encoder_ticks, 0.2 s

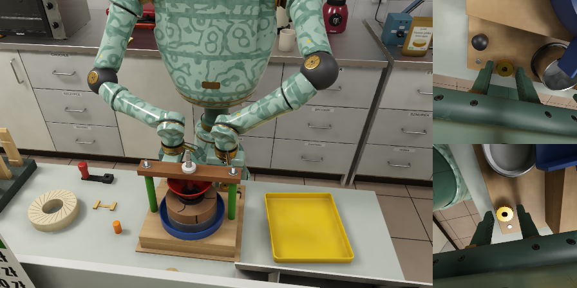R joints 34 23 -73 93 68 -100 6, 339 -91 31, 0 -1 -100, 100 -1 0, 39. L joints 72 14 -124 90 81 -63 108, 342 69 32, 1 0 -100, 0 -100 0, 39. Torso joints 465. Base. Camera 1104 135 790, -78 -10 -62, -12 99 0
2438,2308,1222,3101,2820,908,2115,39,2862,2210,640,3074,2970,1335,3277,39,465,0,0,2048

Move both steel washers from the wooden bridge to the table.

2459,2324,1235,3162,2878,836,2188,39,2908,2229,649,3133,3001,1304,3298,39,465,0,0,2048
